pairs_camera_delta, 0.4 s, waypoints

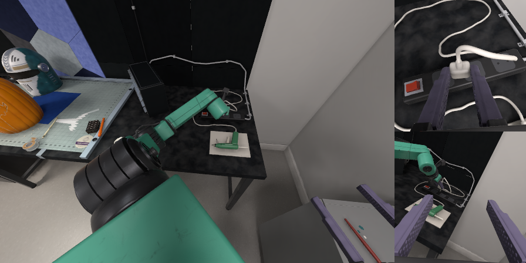R 287 132 283, -16 -70 69, 94 -32 -11, 80. L 136 -119 779, 23 -14 96, 95 23 -20, 29. Camera 1408, 0 -65 -76

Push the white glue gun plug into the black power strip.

R: position x=+0 y=+0 z=+0 rotation rx=+0.1 ry=+0.0 rz=-0.1 | L: position x=+30 y=-7 z=+13 rotation rx=-0.4 ry=-7.5 rz=-8.8 grip=-29
